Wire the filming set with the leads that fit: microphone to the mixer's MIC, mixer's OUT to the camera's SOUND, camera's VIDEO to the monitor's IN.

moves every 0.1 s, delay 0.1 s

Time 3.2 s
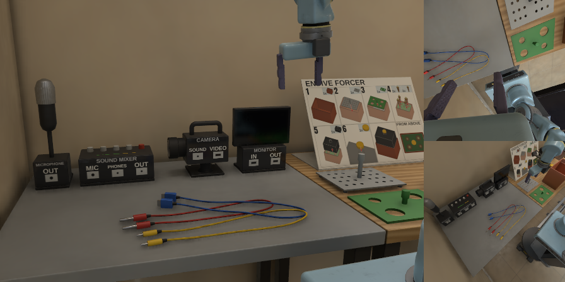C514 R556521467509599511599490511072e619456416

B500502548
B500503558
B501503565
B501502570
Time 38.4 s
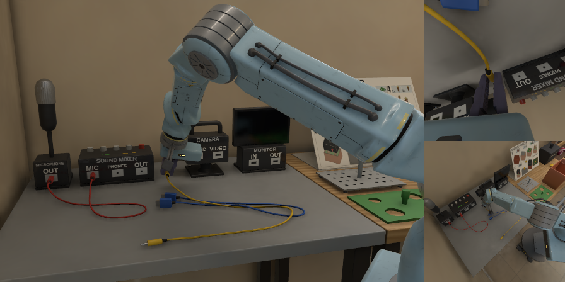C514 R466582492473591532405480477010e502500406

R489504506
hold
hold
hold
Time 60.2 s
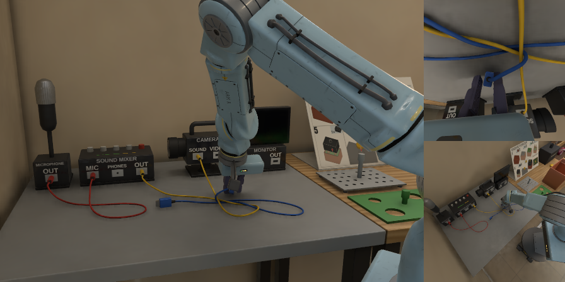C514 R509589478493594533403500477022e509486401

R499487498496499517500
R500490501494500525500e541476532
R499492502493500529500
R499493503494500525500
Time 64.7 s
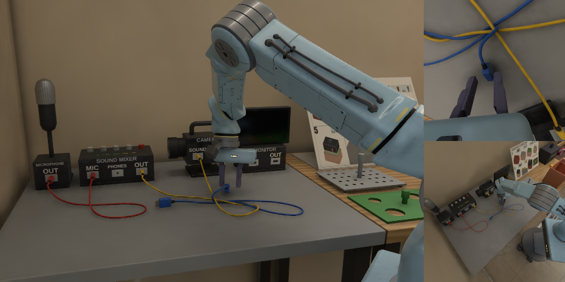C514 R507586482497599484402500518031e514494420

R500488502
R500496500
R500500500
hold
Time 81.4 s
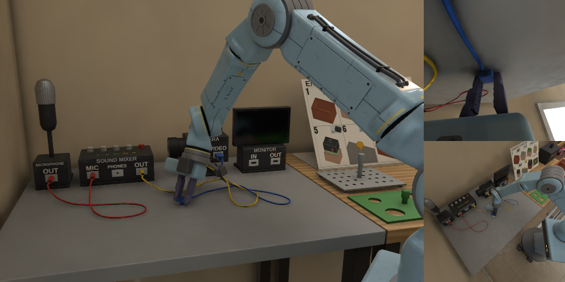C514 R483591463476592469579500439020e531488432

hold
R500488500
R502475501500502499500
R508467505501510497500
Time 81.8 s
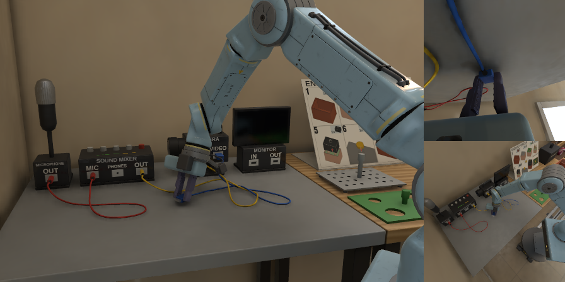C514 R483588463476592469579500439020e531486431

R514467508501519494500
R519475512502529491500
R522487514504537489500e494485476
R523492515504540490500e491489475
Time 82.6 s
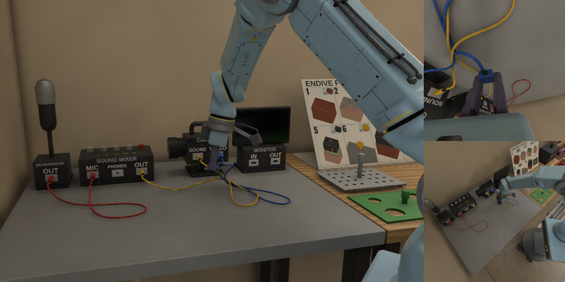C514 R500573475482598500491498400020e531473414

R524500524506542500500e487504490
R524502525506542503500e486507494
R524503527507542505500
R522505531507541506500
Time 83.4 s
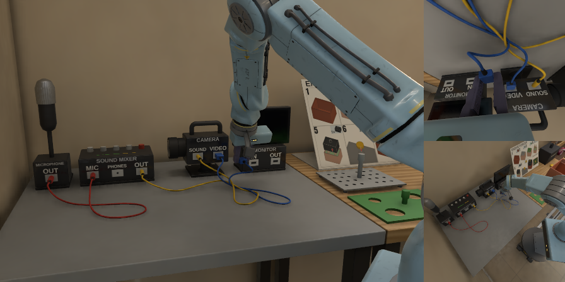C514 R516576501491593536404502470020e520482414

R493509525501504502500
R496504513
hold
hold
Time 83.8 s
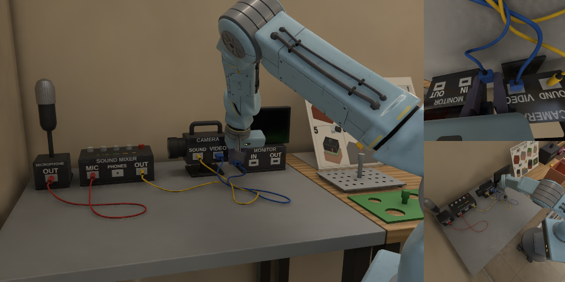C514 R514580510491592538403500477020e517491421

hold
hold
R509502504e501502504
R519505508e507502510
R524507511
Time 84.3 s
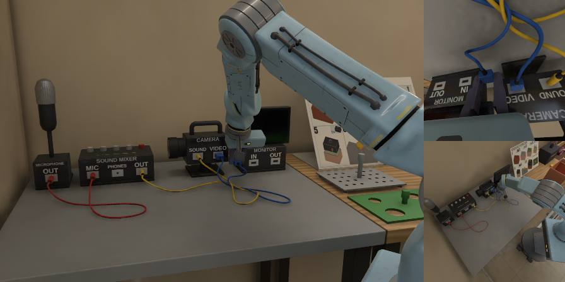C514 R515580511491592538403500476020e517492422

R524507510
R523506509500501500500
R520505508
R513503508
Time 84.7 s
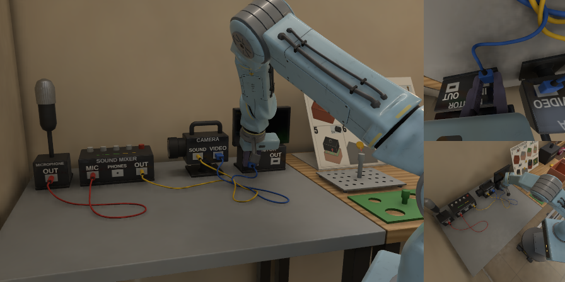C514 R525583515491592538403500477020e523492428

R505502508
R500501507
R498500506
R499500504
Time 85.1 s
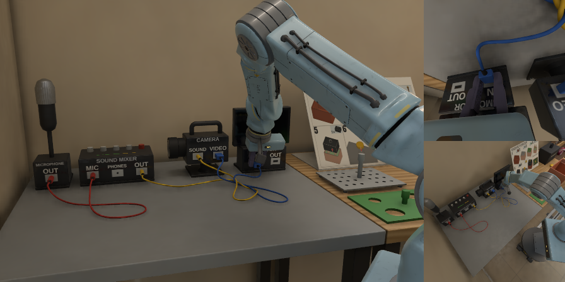C514 R529584518491592538403500477020e525493431

R499499503501500500500
hold
hold
R499499506
R498499509
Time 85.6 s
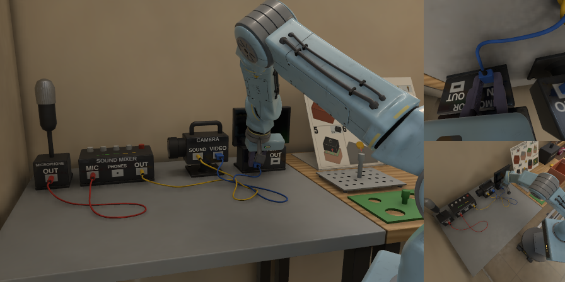C514 R529584519492592537403500478020e524494432

R498499511
R497499513
hold
hold
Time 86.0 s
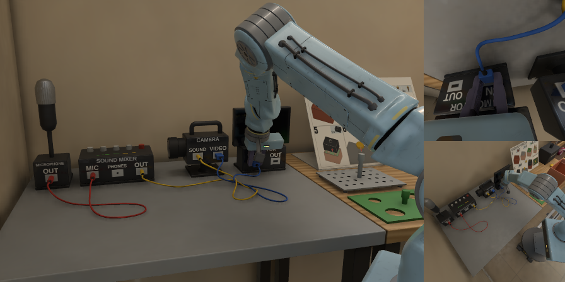C514 R528584521492593536403500478020e524496433

hold
R499499504
R500500500
R500500499
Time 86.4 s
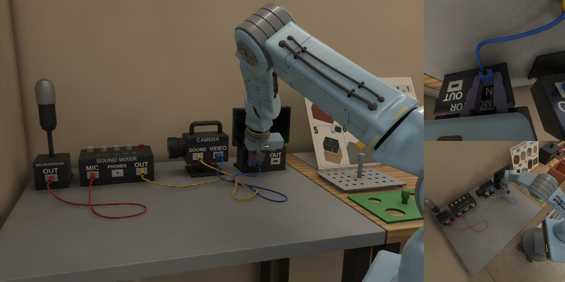C514 R528584521492593537403500478020e524495433

hold
hold
R499499499500500500511
R499498498
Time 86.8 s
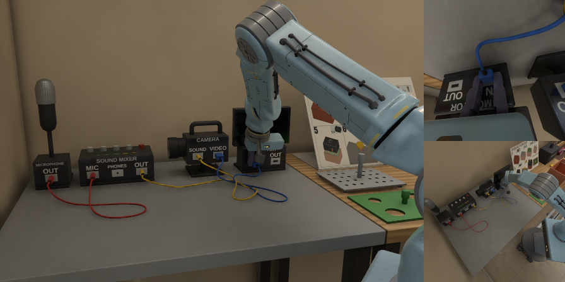C514 R528584521491592538403500477020e525494432

R500490495
R502481492500500500520
R504471485
R506464477
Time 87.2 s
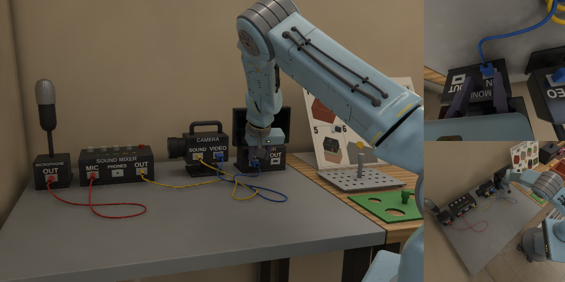C514 R529579518491592538403500477043e525491430

R508461469e505466467
R509462465e506466464
R507470469e507472469
R505479478
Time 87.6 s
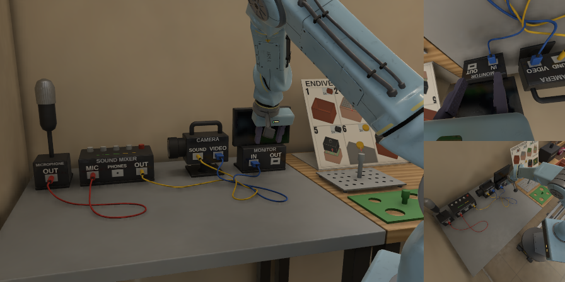C514 R532562504491592539403500477051e528476416

R502490490499500500500
hold
hold
hold
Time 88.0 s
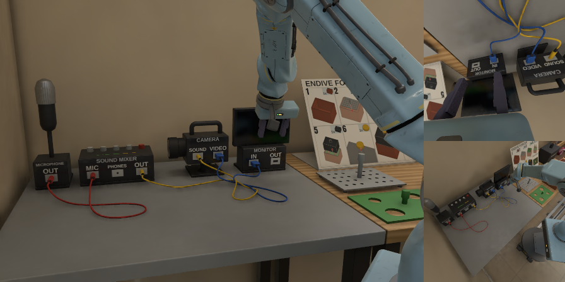C514 R533558500491592538403500477051e529471410

hold
hold
hold
hold
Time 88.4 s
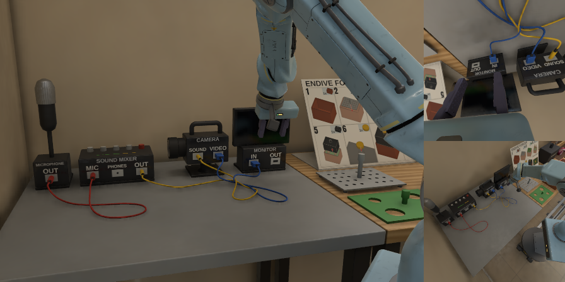C514 R533558500491592538403500477051e529471410

hold
hold
hold
hold
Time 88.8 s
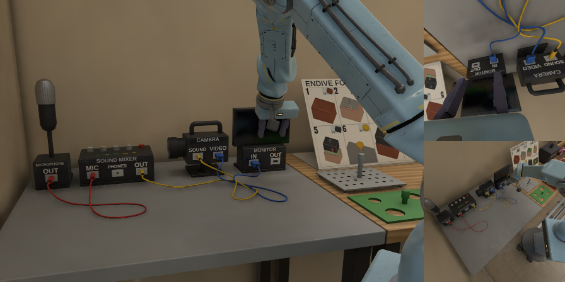C514 R533558500491592538403500477051e529471410

done
